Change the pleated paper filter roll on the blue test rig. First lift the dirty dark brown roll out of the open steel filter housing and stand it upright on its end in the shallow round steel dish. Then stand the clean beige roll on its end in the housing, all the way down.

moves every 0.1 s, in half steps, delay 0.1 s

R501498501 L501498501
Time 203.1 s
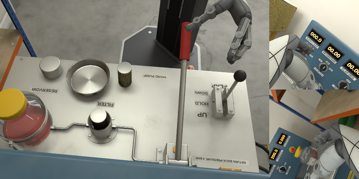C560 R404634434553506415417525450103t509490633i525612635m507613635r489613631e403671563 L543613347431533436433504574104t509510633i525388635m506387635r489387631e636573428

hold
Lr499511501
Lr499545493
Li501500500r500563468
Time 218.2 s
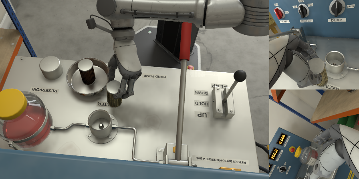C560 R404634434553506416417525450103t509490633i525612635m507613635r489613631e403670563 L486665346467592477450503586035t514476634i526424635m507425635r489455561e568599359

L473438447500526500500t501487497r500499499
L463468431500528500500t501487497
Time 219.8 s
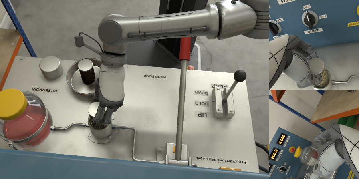C560 R404634434553506415417525450103t509490633i525612635m507613635r489613631e403670563 L475667327466593488476504597035t514476634i526424635m507426635r489454560e571601358

L501536501
L501524501
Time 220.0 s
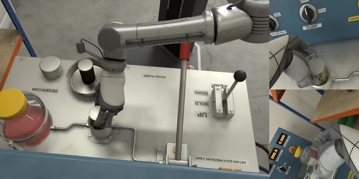C560 R404634434553506416417525450103t509490633i525612635m507613635r489613631e403670563 L475672327467593488476504597035t514476634i526424635m507426635r489454560e570603357

L501518501
L503510503
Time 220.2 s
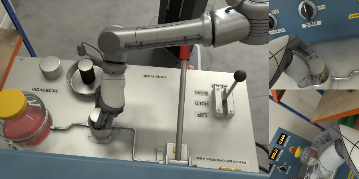C560 R404634434553506416417525450103t509490633i525612635m507613635r489613631e403670563 L475675326467593488476504597035t514476634i526424635m507426635r489454560e570604357

hold
hold
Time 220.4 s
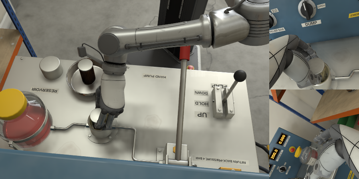C560 R404633434553506416417525450103t509490633i525612635m507613635r489613631e403670563 L475675327467593488476504597035t514476633i526424635m507425635r489454560e569605357

hold
Lt501494499i499504499m500503499
L501498501t500501500i500500501m500501500
Li500499500m500499500
hold
L500496503t500500499i500499499m500499500
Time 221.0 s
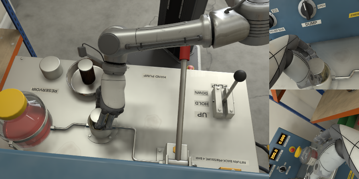C560 R404634434553506416417525450103t509490633i525612635m507613635r489613631e403670563 L475675327467593488476504597038t514478634i526423636m507424635r489454560e569605357

Lt500501500i500498500m500499500
L501492501t499505500i500494500m500494500
L501486501t499509501i500491500m500490500r500502505
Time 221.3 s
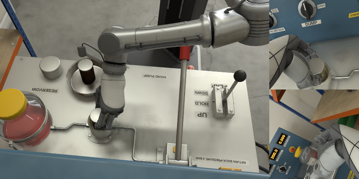C560 R404634434553506416417525450103t509490633i525612635m507613635r489613631e403670563 L475675327467593488476504597039t514478633i526422635m507424635r489454560e569605357

L506468503t498511501i500489500m500488500r500503507
L511450505t498511500i500489500m500488500r500503507
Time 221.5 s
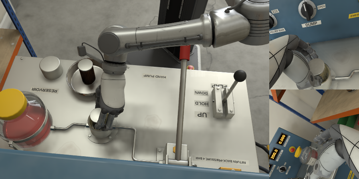C560 R404634434553506416417525450103t509490633i525612635m507613635r489613631e403670563 L475674327467593488477504597048t513482634i526417636m507418635r489454561e570604357

L520428508t498510500i500490500m500489500r500501506
L524412509t499506500r500500504
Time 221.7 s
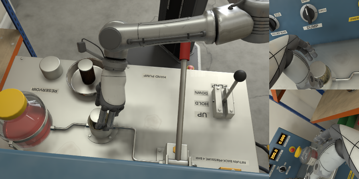C560 R404634434553506416417525450103t509490633i525612635m507613635r489613631e403670563 L476670327467593488476504597063t512489634i526410636m507411635r489457567e571603358

L529406511t500502500
L529410511r500500502
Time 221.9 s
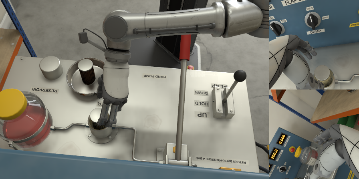C560 R404634434553506416417525450103t509490633i525612635m507613635r489613631e403670563 L478661328466593488476504597074t511495634i526405636m507405635r489457570e575600359

L524426509
L517446508e512480511
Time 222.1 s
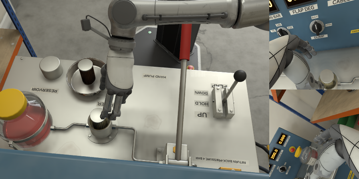C560 R404633434553506416417525450103t509490633i525612635m507613635r489613631e403670563 L481651329466593488476504597075t511494634i526404636m507404635r489457571e579597361

L510472504
L504488504
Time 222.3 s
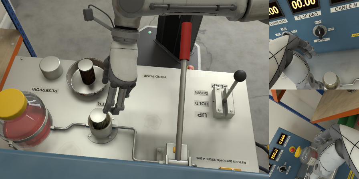C560 R404634434553506416417525450103t509490633i525612635m507613635r489613631e403670563 L483646330466593488476504597074t511494634i526404636m507404635r489457572e581595362

L501498501
hold
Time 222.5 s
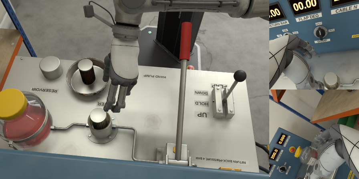C560 R404634434553506416417525450103t509490633i525612635m507613635r489613631e403670563 L483644330467593488476504597074t511494634i526404636m507404635r489457572e582594362

hold
hold
